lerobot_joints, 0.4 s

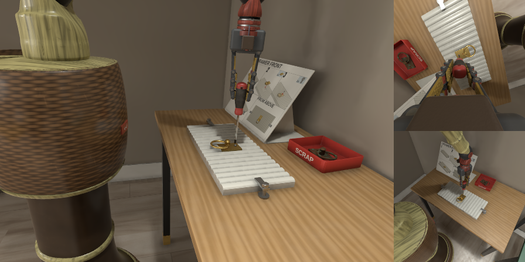R joints -7 14 36 96 0 34 102, 545 64 187, -1 0 -100, -100 9 1, 31. Torso joints 364. Base. Camera 430 -694 358, -2 93 -37, 100 3 4
{"j1.pos": -7.1, "j2.pos": 13.7, "j3.pos": 36.1, "j4.pos": 96.3, "j5.pos": -0.1, "j6.pos": 34.2, "j7.pos": 102.5, "grip.pos": 23, "t1.pos": 363.8, "forward.pos": 0.0, "left.pos": 0.0, "turn_left.pos": 0.0}

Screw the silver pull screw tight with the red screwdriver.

{"j1.pos": -6.9, "j2.pos": 14.3, "j3.pos": 35.8, "j4.pos": 95.5, "j5.pos": 0.3, "j6.pos": 34.8, "j7.pos": 49.3, "grip.pos": 0, "t1.pos": 363.9, "forward.pos": 0.0, "left.pos": -0.1, "turn_left.pos": 0.0}
